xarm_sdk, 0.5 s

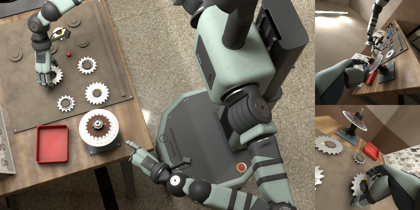R 602 -207 891, -13 8 -99, 44 90 2, 71, tips 13 -2 105, 18 80 105, 4 82 105, -11 78 102. L 415 190 980, 27 -39 -88, -50 72 -48, 0, tips 27 -65 79, 24 -92 102, 4 -34 54, -8 -32 49. Base. Camera 500 597 2453, -13 -35 -93, -95 31 1
right.set_servo_cartesian([601.8, -207.3, 891.2, 179.0, -8.6, 154.0])
right.set_gripper_position(746)
right.move_thumb(13.2, -2.3, 104.8)
right.move_index(17.7, 80.1, 105.3)
right.move_middle(3.5, 82.0, 105.0)
right.move_ring(-10.5, 78.3, 102.2)
left.set_servo_cartesian([415.1, 189.5, 979.6, -151.6, 0.0, -145.3])
left.set_gripper_position(0)
left.move_thumb(27.2, -65.3, 79.2)
left.move_index(24.3, -92.5, 101.9)
left.move_middle(4.4, -34.1, 53.8)
left.move_ring(-8.0, -31.5, 49.1)
base.move(0.0, 0.0, 0.0)

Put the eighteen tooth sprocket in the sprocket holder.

right.set_servo_cartesian([601.2, -208.2, 872.8, 179.0, -8.7, 153.6])
right.set_gripper_position(588)
right.move_thumb(13.1, 5.1, 105.4)
right.move_index(17.5, 78.1, 106.0)
right.move_middle(3.5, 79.6, 105.0)
right.move_ring(-10.1, 77.0, 102.3)
left.set_servo_cartesian([415.0, 189.8, 979.6, -151.6, 0.0, -145.3])
left.move_thumb(27.8, -65.9, 79.6)
left.move_index(24.4, -91.8, 101.7)
left.move_middle(4.4, -34.1, 53.7)
left.move_ring(-8.1, -31.6, 49.8)
base.move(0.2, 0.1, 0.0)
